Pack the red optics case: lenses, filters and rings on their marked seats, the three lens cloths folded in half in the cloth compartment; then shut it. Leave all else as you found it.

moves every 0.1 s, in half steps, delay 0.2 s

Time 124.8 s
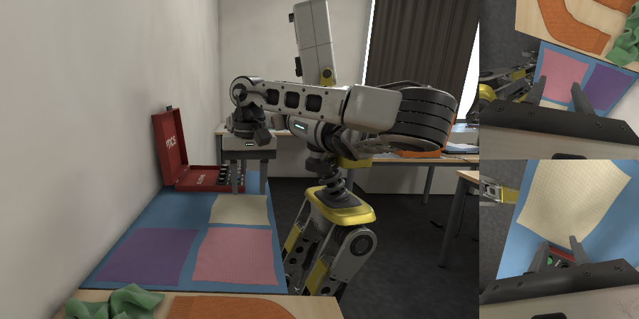C516 R498588496500600501421500439040e494547568 L505560386501600500400501496049e566512349

R501506413500530500500e471500412 L489548506500504500500e486518498
R503506413498528500500e475482412 L489546506
R501506413498528500500e483484416 L489548506502504500500
R501506415500528500500e489494415 L489546506
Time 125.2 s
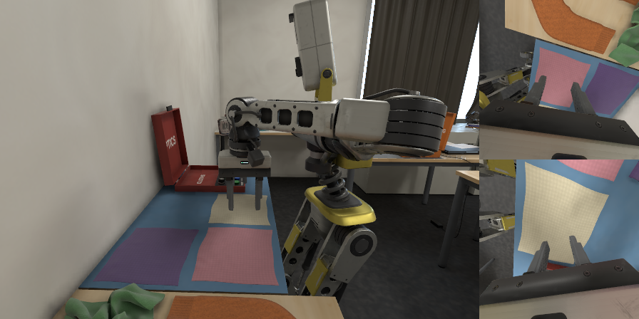C516 R498590477500600501410501457040e485546549 L503570387501600500400501499049e564515349

R501506413500530500500 L489548506500504500500e482518499
R501506413498530502500 L489550506e480526498
R501504413498528502500 L487546506500502502500e482516501
R503506415498528500500 L489546506500504502500
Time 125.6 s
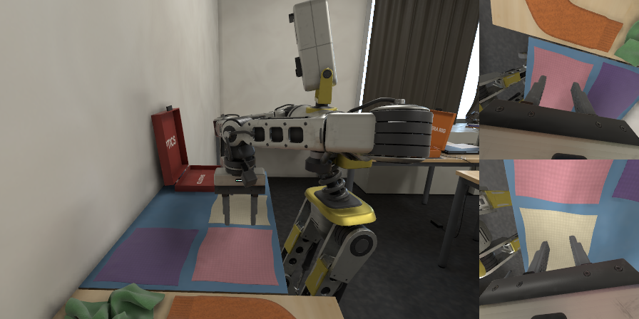C516 R498591458501600501403501478040e483544530 L500580389501600500400501501049e560518349

R502506423500526500500 L489542506
R501506435500522502500 L491536504500502500500
R500504453498514502500 L493526503
R501502472498508500500 L498516502
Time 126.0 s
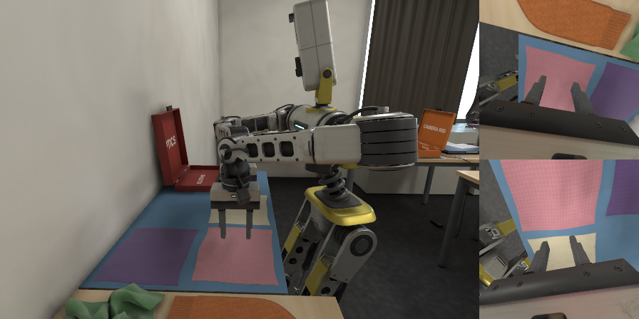C516 R499592441501600501400501498040e484544512 L498590390500600500400500503049e556521349

R500500486500504500500 L498506502
hold
hold
hold
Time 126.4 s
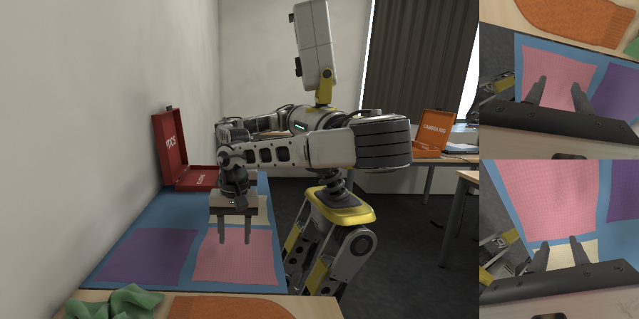C516 R499593435500600501400500503040e486544506 L497593390500600500400500503049e554522350

hold
R500506500498500500510 L500506500
R500514500 L500516500
R500528500 L500530500
R500540500 L498540500
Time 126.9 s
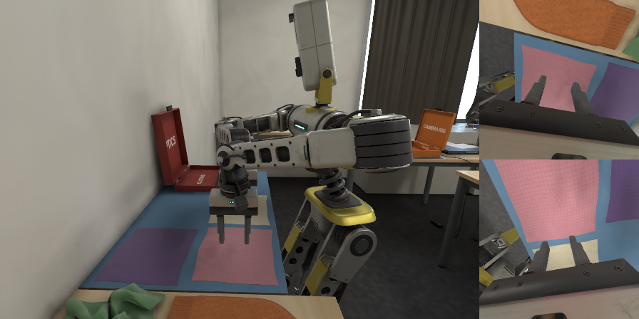C516 R499593435500600500400500503050e486544506 L497593390500600500400500503049e554522349

R500552500 L498550500e490522500
R500558500 L498556500e488528500
R500554498 L498554500e486522501
R500546498 L498546500
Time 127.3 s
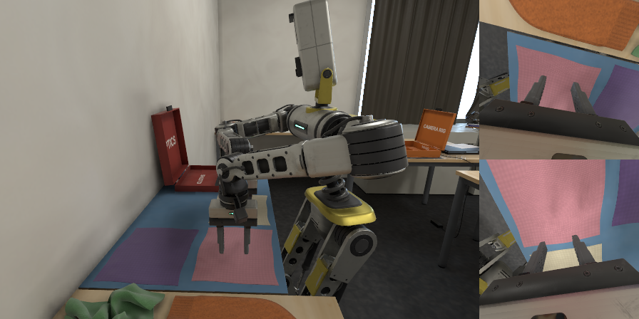C516 R499601435500600500400500503050e487549506 L497601390500600500400500503049e552525350

R502534500 L500534500
R500520500 L500520500
R500508500 L500508500
hold
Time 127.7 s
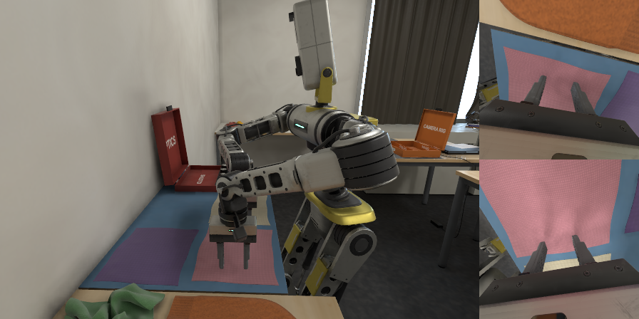C516 R499611435500600500400500503050e488553506 L496611390500600500400500503049e549528350

hold
R500502500 L500502500
R500504500 L500504500
R500510500 L500510500
R500514500 L500514500
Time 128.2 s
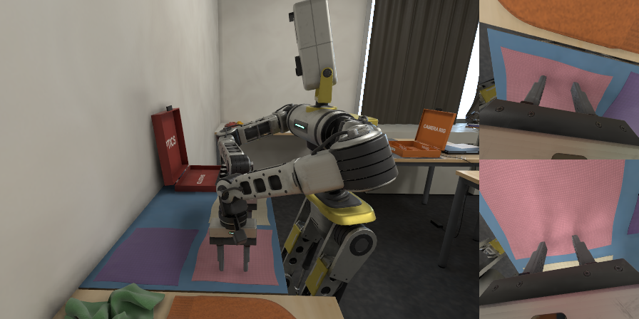C516 R499612435500600500400500503050e488554506 L496612390500600500400500503049e549529350

R500512500 L500512500
R500506500 L500506500
R500504500 L500502500
hold
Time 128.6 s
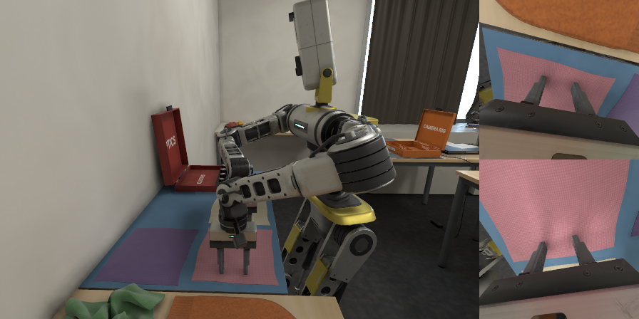C516 R499615435500600500400500503050e489555506 L496615390500600500400500503049e548530350

hold
R500504500500500500497 L500502500500502500497
hold
R500504500500500500497 L500502500500500500497
hold
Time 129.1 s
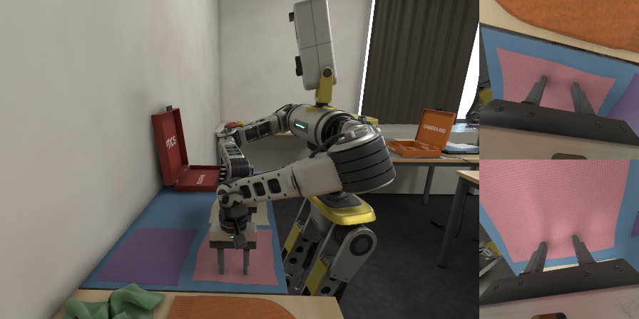C516 R499615435500600500400500503048e489555506 L496615390500600500400500504047e548530350

R500504500500500498497 L500502500500500500497
hold
R500504500500500500497 L500502498500500500497
hold
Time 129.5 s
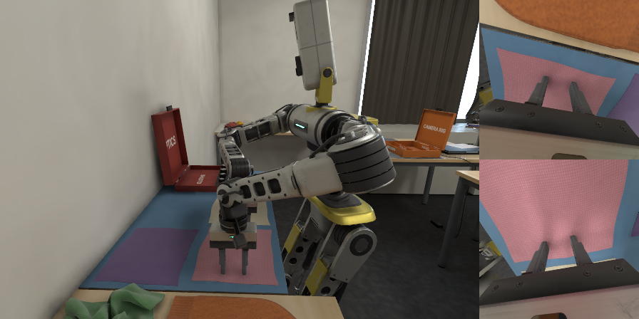C516 R499615435500600500400500503043e489555506 L496615390500600500400500504042e548530350

R502504500500500500497 L500502500500500500497
hold
R502504500502500498497 L498502500500500500497
hold
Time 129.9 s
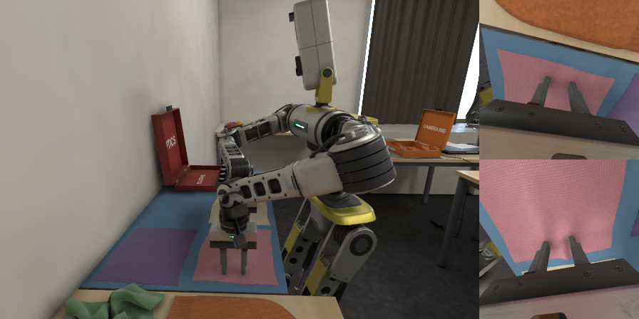C516 R499615435500600500400500503038e489555506 L496615390500600500400500504037e548530350

R500504500500500500497 L500502500500500500497
hold
R502504500500500500497 L500502500500500500497
hold
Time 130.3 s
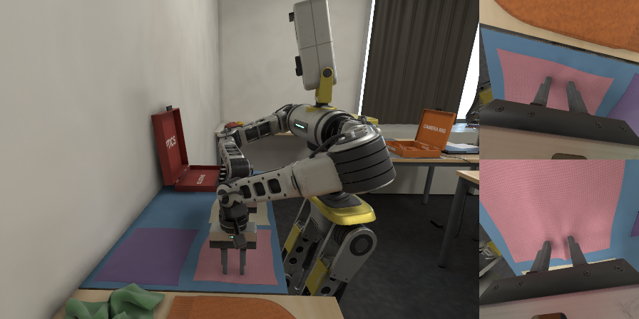C516 R499615435500600500400500503033e489555506 L496615390500600500400500504032e548530350

R500504502500500500497 L500502500500500500497
hold
R500504502500500500497 L500502498500500500497
hold
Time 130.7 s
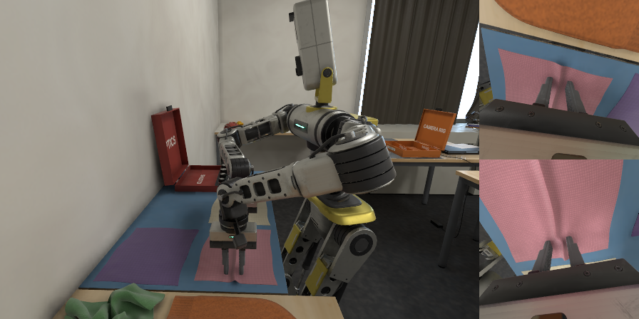C516 R499615435500600500400500503029e489555506 L496615390500600500400500504026e548530350

R500504500500500498497 L498502500500500500497
hold
R500504502502500500497 L498502500500500500497
hold
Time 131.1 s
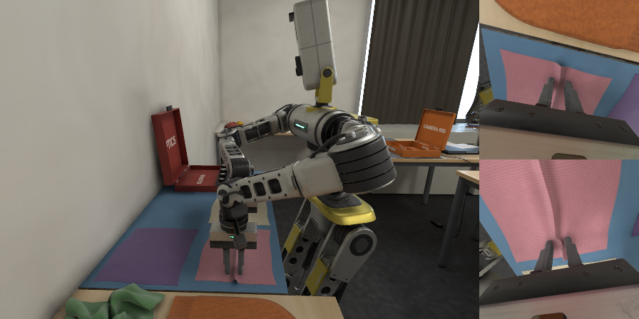C516 R499615435500600500400500503024e489555506 L496615390500600500400500504021e548530350

R500504500500500500497 L500502500500500500497
hold
R500504500500500500497 L500502500500500500497
hold
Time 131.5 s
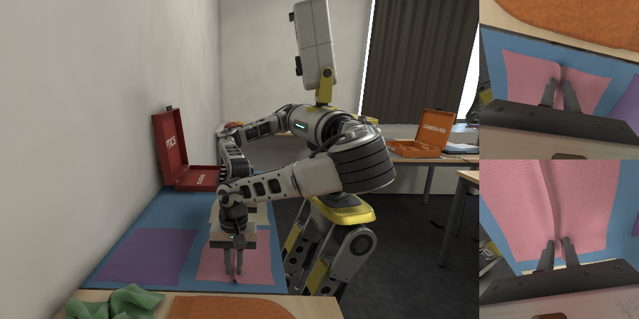C516 R499615435500600500400500504019e489555506 L496615390500600500400500504016e548530350

R500504502500500500497 L500502498500500500497
hold
R500504502500500498497 L500502500500500500497
hold
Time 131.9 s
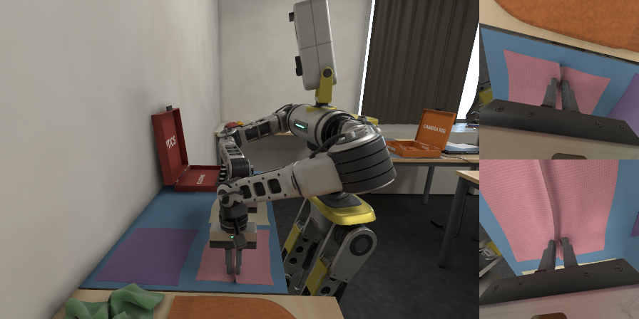C516 R499615435500600500400500504014e489555506 L496615390500600500400500504011e548530350

R500504500502500500497 L500502500500500500497
hold
R502504500500500500497
hold
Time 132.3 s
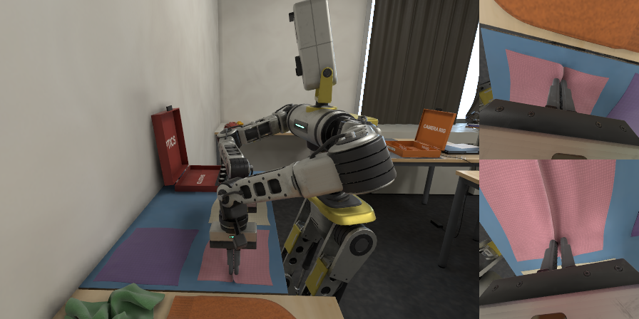C516 R499615435500600500400500504009e489555506 L496615390500600500400500504002e548530350

R500504502500500498497
hold
hold
hold
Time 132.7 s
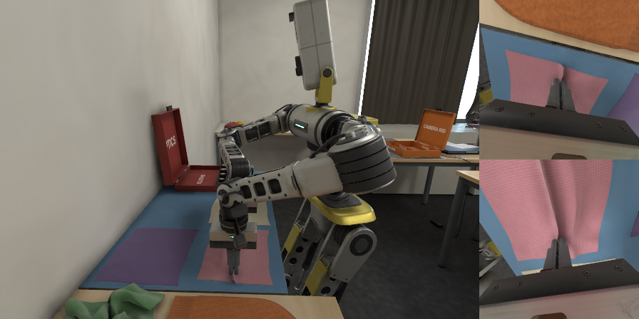C516 R499615435500600500400500503002e489555506 L496615390500600500400500504002e548530350

hold
R502504502502500500507
hold
hold
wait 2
